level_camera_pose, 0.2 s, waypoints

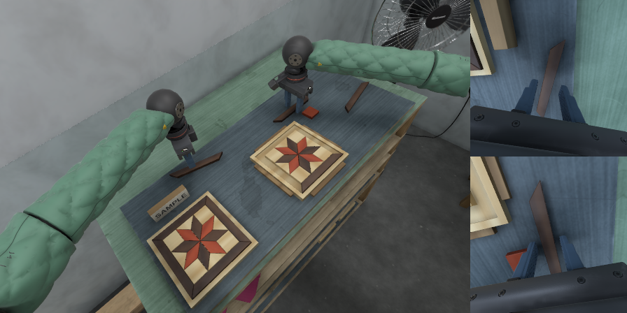R 127 629 686, 0 100 0, -66 0 75, 39. L -219 594 459, 0 100 0, -41 0 91, 37. Camera 668, -10 79 60, 99 13 0
R532657422500600500434500575039 L445649365500600500459500591037

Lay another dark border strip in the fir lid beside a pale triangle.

R532657422500600500434499575011
